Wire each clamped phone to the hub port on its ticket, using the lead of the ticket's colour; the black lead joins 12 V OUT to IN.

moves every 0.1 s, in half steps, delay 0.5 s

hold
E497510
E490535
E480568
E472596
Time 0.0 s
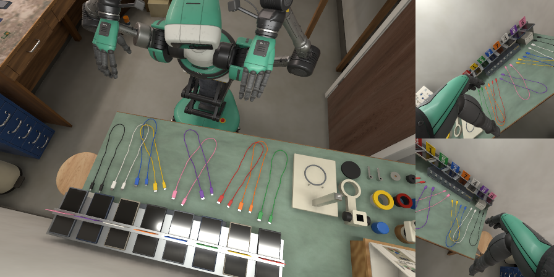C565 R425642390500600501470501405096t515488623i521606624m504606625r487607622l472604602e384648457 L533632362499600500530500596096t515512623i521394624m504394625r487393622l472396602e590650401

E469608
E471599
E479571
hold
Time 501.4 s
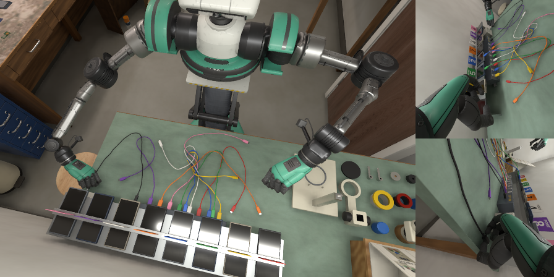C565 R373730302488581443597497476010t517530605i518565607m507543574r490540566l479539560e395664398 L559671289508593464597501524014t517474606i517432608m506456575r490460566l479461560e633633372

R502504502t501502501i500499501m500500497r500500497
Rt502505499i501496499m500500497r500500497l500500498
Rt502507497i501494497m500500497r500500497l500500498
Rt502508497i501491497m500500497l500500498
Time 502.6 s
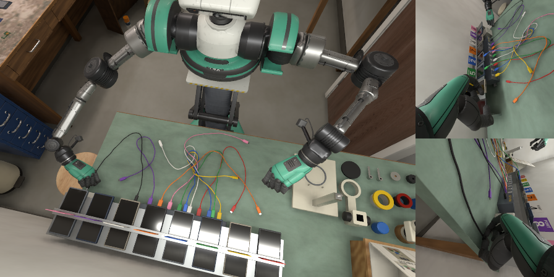C565 R373730302489581443597497477000t517535605i519558606m507543565r490541557l479541553e395664398 L559671289508593464597500524014t517474606i517432608m506456575r490460566l479461560e633633372

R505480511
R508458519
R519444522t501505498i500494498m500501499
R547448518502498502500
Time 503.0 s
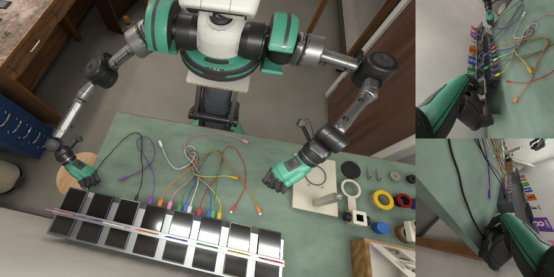C565 R373730302489581443597497477001t517535605i520557606m507545563r490542556l478542551e395664398 L559671289508593464597500524014t517474606i517432608m506456575r490460566l479461560e633633372

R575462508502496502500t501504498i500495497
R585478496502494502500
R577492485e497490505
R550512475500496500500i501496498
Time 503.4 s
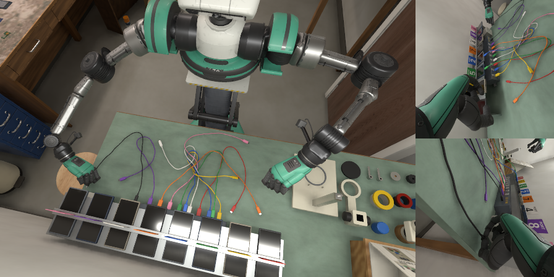C565 R374724305488582443597497476000t517536605i520558607m507545563r490543556l478542551e392662404 L559671289509593464597500524014t517474606i517432608m506456575r490460566l479461560e633633372

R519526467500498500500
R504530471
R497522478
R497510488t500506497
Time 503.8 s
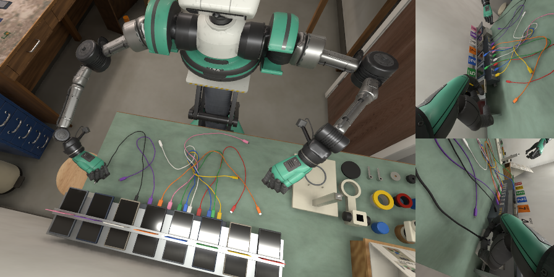C565 R390717306489582444598499479002t518535606i519557607m507546562r490543555l478542551e388656413 L559671289509593464597500524014t517474606i517432608m506456575r490460566l479461560e633633372

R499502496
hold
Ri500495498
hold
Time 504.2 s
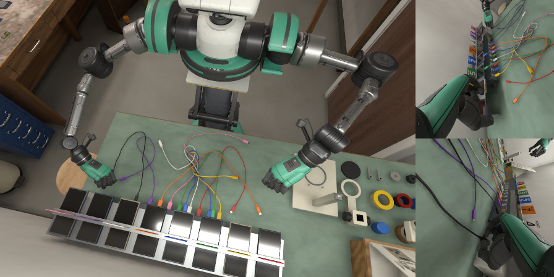C565 R394722300489583445598499480002t518535606i519557607m507546562r490543555l478542551e391659407 L559671289509593464597500524014t517474606i517432608m506456575r490460566l479461560e633633372

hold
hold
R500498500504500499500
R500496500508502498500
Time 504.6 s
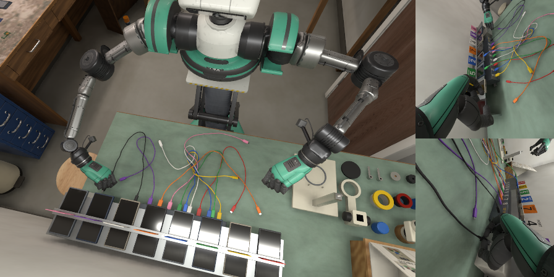C565 R394723299489583445598499480001t517535606i519557607m507546562r490543555l478542551e392661405 L559671289509593464597500524014t517474606i517432608m506456575r490460566l479461560e633633372

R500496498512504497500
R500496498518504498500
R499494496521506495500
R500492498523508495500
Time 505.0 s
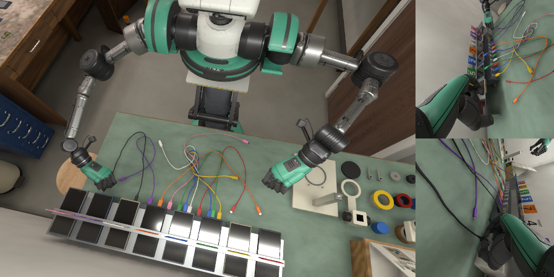C565 R394723299489583445598499480001t517535606i518557607m507546562r490543555l478542551e392661406 L559671289509593464597500524014t517474606i517432608m506456575r490460566l479461560e633633372

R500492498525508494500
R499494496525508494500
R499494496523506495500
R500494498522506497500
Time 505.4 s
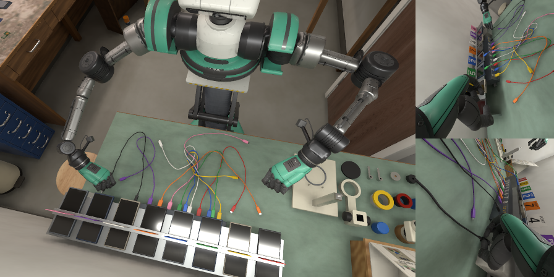C565 R394722299489588454597500477001t517535606i518557608m507546562r490543555l478542551e392660402 L559671289509593464597500524014t517474606i517432608m506456575r490460566l479461560e633633372

R502494498516504498500
R500498498510502498500t500505498i501495497
R502498498t500506497i501493496
Rt500507496
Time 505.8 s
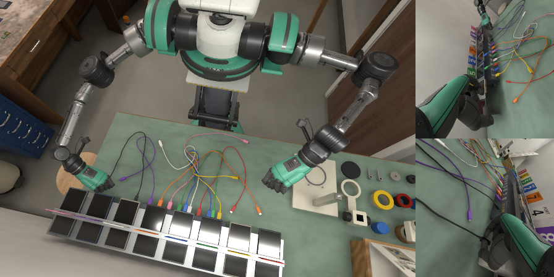C565 R393721299491596472596501472001t517535606i518557608m507546562r490543555l478542551e395659395 L559671289509593464597500524014t517474606i517432608m506456575r490460566l479461560e633633372

Rt501509496i502492495
R500500498t501510495i502491494
Rt501511494i502490493
Rt501512494i502489494
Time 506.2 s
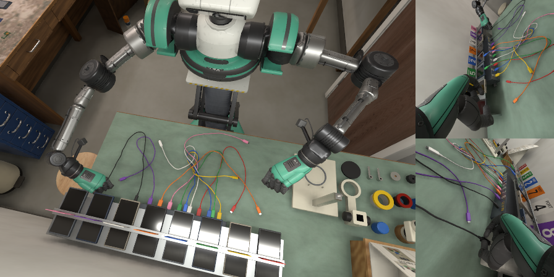C565 R393720299492598482595502469001t517535606i519557607m507546562r490543555l478542551e397658389 L559671289509593464597500524014t517474606i517432608m506456575r490460566l479461560e633633372

hold
Ri502490495
R502500508
R504500518500500500500t502514491i499493496
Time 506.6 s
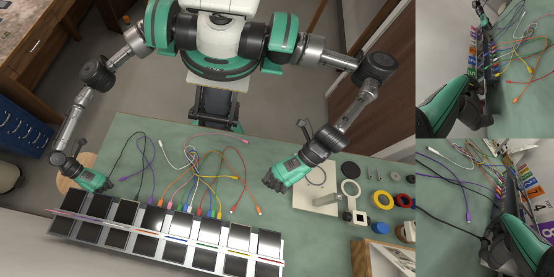C565 R393720299492598481595502469001t517535606i519557607m507546562r490543555l478542551e397658389 L559671289509593464597500524014t517474606i517432608m506456575r490460566l479461560e633633372

R502502528492498502500t501512492i498495498
R497502531484496503500t501509494i498499501
R485504526475492506500t501508494i499500502
R475506516466490505500i499501502
